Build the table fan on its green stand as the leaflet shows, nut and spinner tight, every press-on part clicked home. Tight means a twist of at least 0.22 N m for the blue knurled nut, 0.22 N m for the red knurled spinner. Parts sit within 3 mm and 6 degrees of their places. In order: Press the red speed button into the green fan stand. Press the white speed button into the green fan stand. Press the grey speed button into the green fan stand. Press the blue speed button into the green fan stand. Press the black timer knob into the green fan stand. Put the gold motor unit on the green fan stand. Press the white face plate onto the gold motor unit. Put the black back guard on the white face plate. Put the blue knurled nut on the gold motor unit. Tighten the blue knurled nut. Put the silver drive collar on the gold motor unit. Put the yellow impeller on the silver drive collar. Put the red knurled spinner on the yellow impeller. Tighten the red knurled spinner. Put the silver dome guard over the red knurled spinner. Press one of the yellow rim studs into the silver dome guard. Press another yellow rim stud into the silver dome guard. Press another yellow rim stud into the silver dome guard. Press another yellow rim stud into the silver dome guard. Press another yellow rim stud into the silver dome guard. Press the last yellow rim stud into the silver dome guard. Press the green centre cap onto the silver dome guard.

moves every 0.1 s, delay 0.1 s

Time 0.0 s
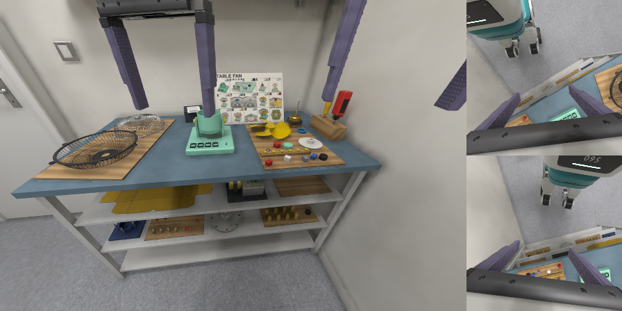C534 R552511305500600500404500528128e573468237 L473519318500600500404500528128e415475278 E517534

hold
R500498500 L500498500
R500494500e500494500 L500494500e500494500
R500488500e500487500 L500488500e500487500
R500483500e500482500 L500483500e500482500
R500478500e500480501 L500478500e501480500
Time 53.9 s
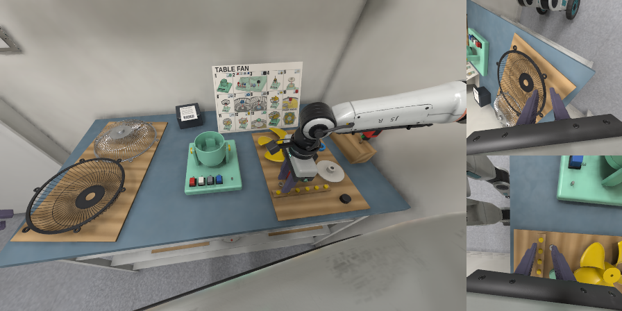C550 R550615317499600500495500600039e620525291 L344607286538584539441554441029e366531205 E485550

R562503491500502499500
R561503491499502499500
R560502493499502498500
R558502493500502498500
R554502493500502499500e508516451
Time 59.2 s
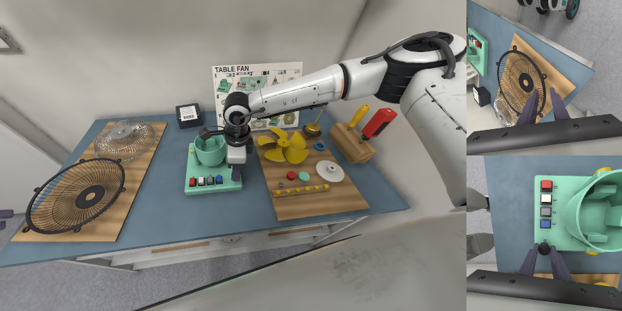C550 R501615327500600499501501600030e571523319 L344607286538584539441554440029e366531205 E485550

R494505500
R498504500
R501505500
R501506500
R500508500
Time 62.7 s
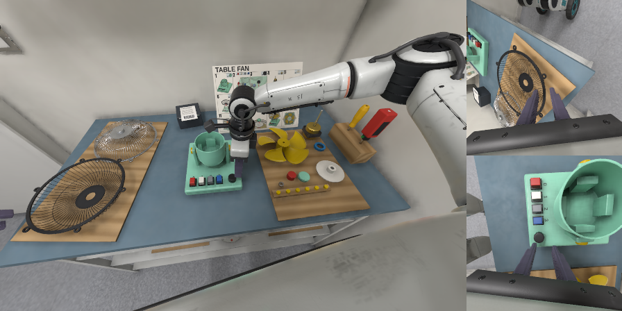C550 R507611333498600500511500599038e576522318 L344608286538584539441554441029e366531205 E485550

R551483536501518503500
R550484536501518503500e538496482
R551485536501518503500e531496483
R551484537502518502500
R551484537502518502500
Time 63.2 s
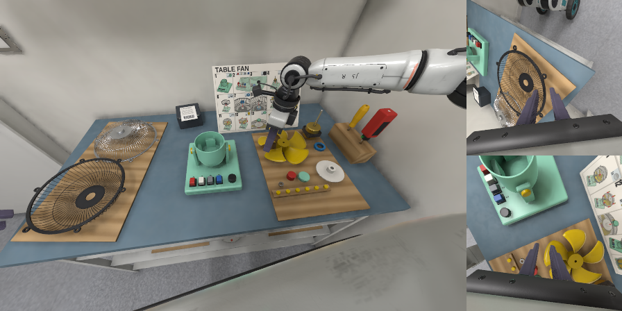C550 R538601355491600504547501588028e602521307 L344607286538584539441554441029e366531205 E485550

R550484536502518502500
R550484536502517502500
R551484536503517502500
R551485537503518502500
R551485537503518502500e500495499
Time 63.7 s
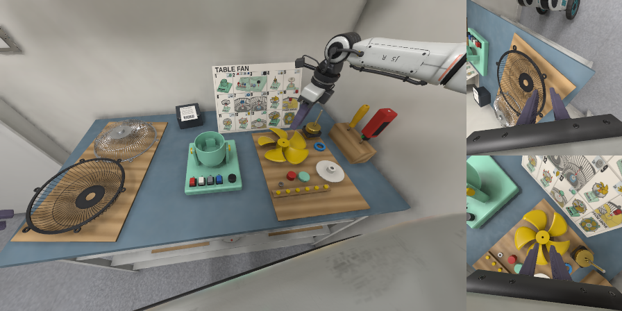C550 R566592376488599511574501567028e609521302 L344608286538584539441554441029e366531205 E485550

R550485536503518501500e496495502
R549485536504518501500
R546490533503516500500
R535498526503512500500
R521504517502508500500
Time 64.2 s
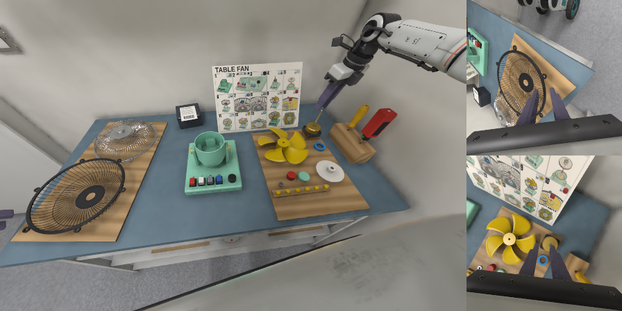C550 R590586392490598518590501543028e605521305 L344607286538584539441554441029e366531205 E485550

R510504508502504499500
R503501503
hold
hold
hold
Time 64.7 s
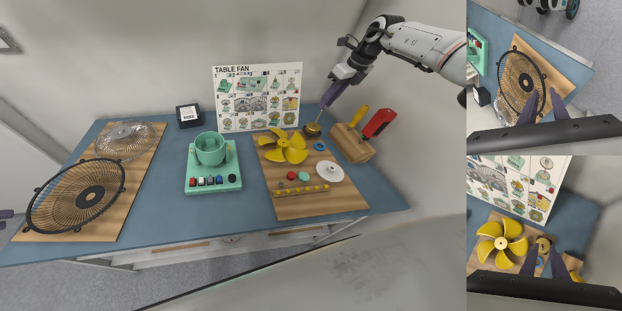C550 R594587396491597521592500539028e603522306 L344608286538584539441554441029e366531205 E485550

hold
R499510499
R498519499
R498524500
R499525500
R500523500
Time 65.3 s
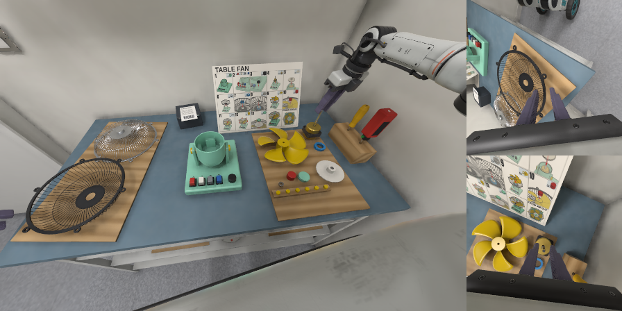C550 R593596395492597521592500539028e604526306 L344608286538584539441554441029e366531205 E485550

R500519500
R500511500
hold
hold
R500500500500500500472
hold
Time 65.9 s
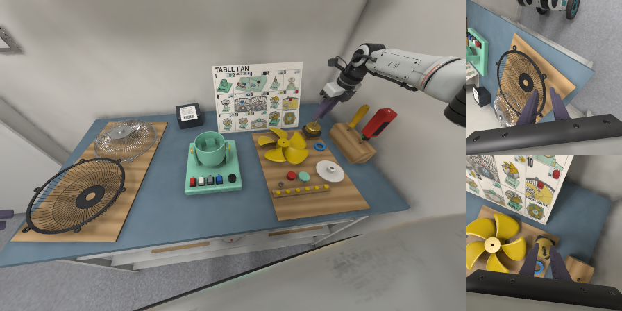C550 R593602395491597521592500539028e604528307 L344608286538584539441554441029e366531205 E485550

hold
hold
hold
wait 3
R499487499
R496472498
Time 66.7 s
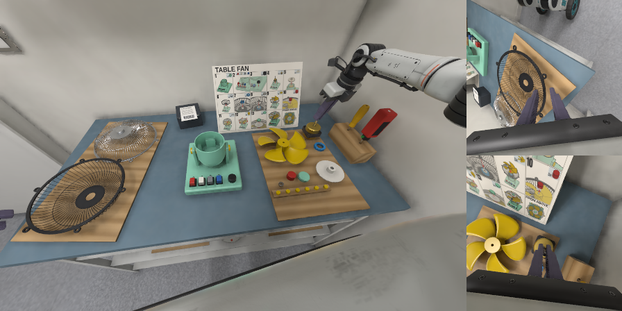C550 R593602395491597521592500539008e604527306 L344608286538584539441554440029e366531205 E485550

R485457497
R474450491
R464457486e505479494
R457469483500500501500e503483494
R453479481e500487497
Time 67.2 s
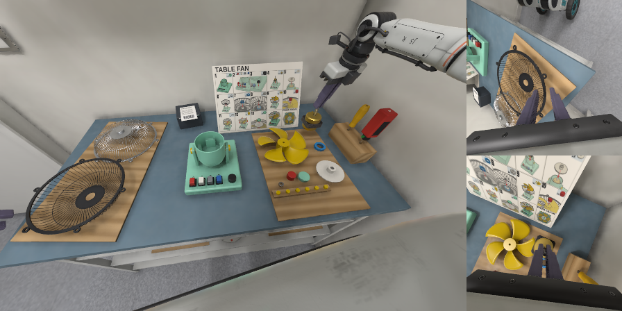C550 R581583390492598521592499539008e606518303 L344607286538584539441554440029e366531205 E485550

R451482481e498488498
R450484480
R450485480
R451485480500501500500
R451485480
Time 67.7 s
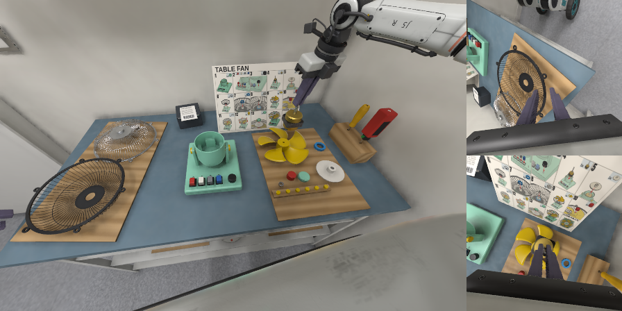C550 R554575380492598520592500538008e602512305 L344607286538584539441554440029e366531205 E485550

R450485480
R451486480
R451485480e478486507
R451485480e475485507
R451485480e472486507
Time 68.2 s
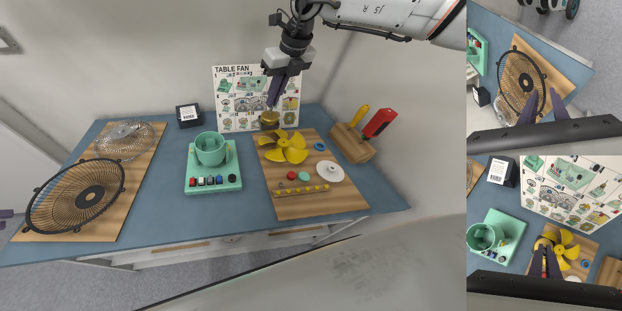C550 R527569369492598521593500537008e590506309 L344607286538584539441554440029e366531205 E485550

R451486480e469487507
R451485480e467487506
R451485480501501501500e466488504
R452486480e463489503
R451486480e461489501
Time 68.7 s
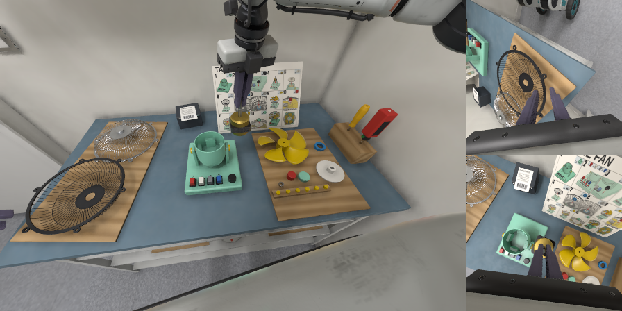C550 R502563359492597521593500537008e575500312 L344607286538584539441554440029e366531205 E485550

R451488480500500500500e459491500
R454494481e461495499
R472510488e477503501
R492525496e495509504
R502528500e502511505
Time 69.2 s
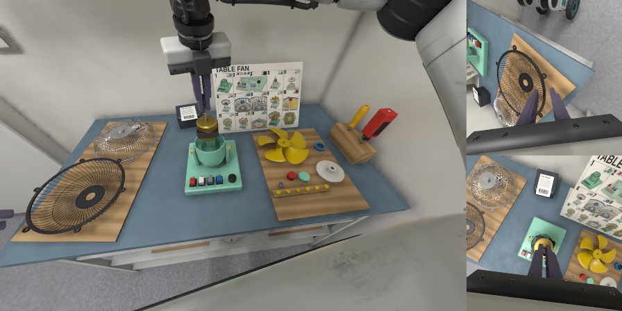C550 R478563349492597521593500536008e556499313 L344608286538584539441554440029e366531205 E485550

R502520500e501508504
R501510499e501504502
hold
hold
hold
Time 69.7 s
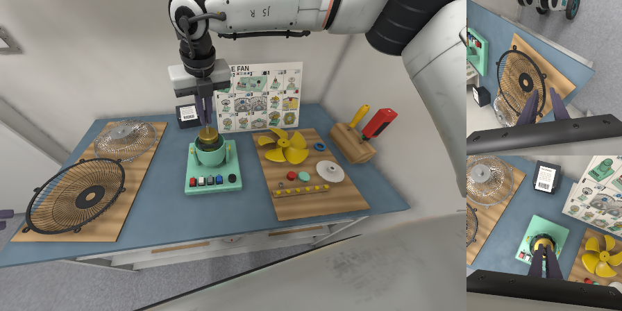C550 R478572349492597521593500537008e556502314 L344608286538584539441554440029e366531205 E485550

hold
R500497499
hold
R500498499
R500501500
R500503500
R500503499
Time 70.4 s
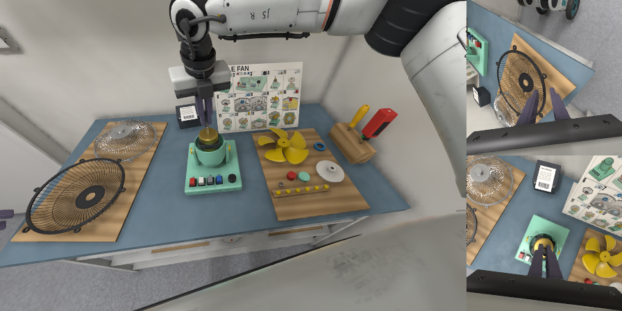C550 R478574350492597521593500537008e556503315 L344608286538584539441554440029e366531205 E485550

R500502499
R501502499
R501502499499500500500
R500502499
R500502500
